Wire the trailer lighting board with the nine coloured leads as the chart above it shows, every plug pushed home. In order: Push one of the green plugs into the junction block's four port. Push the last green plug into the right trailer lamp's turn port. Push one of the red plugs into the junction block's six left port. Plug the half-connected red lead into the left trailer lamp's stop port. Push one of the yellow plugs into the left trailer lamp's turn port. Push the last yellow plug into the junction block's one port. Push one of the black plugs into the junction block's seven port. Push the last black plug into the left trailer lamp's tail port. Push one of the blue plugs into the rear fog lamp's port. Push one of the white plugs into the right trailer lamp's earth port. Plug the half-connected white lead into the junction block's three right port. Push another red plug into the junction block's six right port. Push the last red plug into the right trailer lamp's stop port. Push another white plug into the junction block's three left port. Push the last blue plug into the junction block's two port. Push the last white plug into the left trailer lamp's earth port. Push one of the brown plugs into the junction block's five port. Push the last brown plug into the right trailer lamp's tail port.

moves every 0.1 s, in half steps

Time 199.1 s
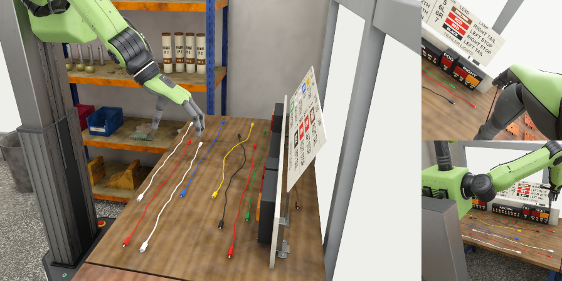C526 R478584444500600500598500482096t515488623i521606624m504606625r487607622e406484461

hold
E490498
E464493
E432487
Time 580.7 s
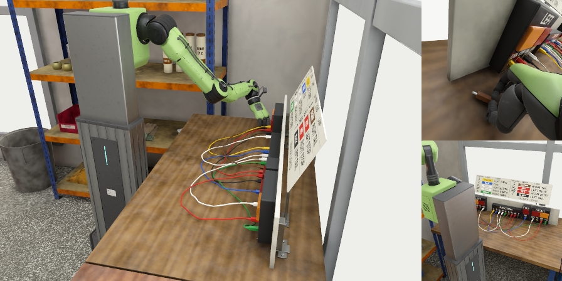C526 R569673643520598505528500404000t517539605i519555607m507545563r490543556e505614609

R489442503498490493500t501505498i501494497
R479428508497484492500i500495498
R462426511500476492500i500494497
R447434515501470493500t501507496i501493496
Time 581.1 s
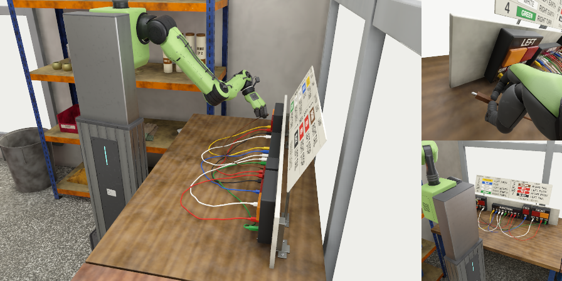C526 R563658645525597508541497409000t517539606i519555608m507545563r490543556e506613601

R435454516501464496500t501509496i502492495
R432472516503464500500t501510495i502491495
R449486513503470500500t502511494i502490494
R469494509503478500500t502512493i502488493
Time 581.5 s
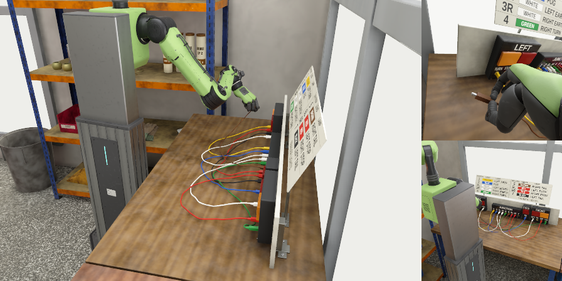C526 R551653647523596515561498421000t517539606i520555608m507545563r490543556e503613590

R486500506501488501500t502510494i501490494
Rt501506497i501494497
Rt501505498
R500500500500500500500i501495497
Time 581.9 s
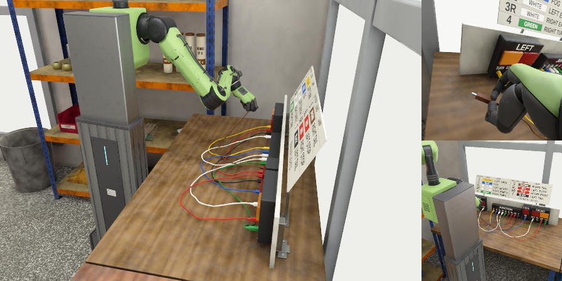C526 R550653648522596516564498423000t517539606i520555608m507545563r490543556e503613589

R500500500
hold
B498500494
B494500485
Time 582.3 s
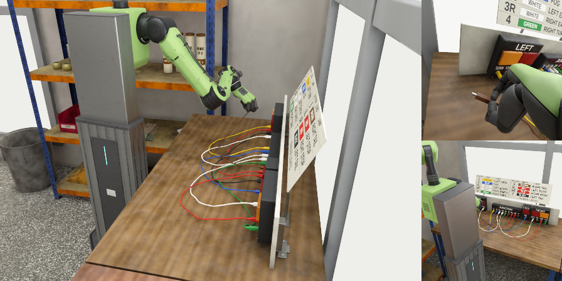C526 R551653646523596516563498422000t517539606i519555608m507545563r490543556e503613588

B490500473
R498498496 B486500462
B482501451
R500500497 B478501442
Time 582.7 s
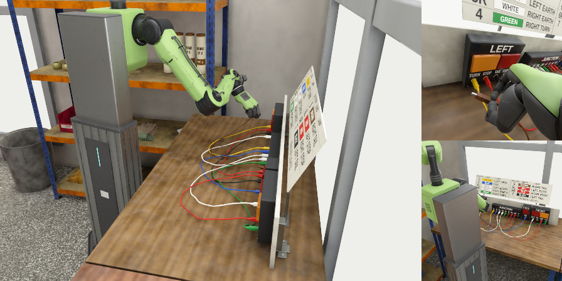C526 R552653622524596513553498415000t517539606i519555608m507545563r490543556e498613573

B476501436
B474502430
R498498499 B472502424
B470502422
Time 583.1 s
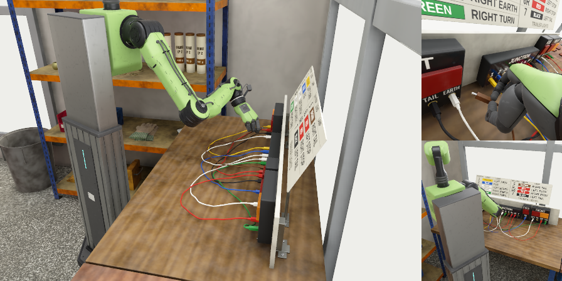C526 R547653580527596507534498406000t517539606i519555608m507545563r490543556e484613544

B469502421
B470502420
B471502420
B472502424
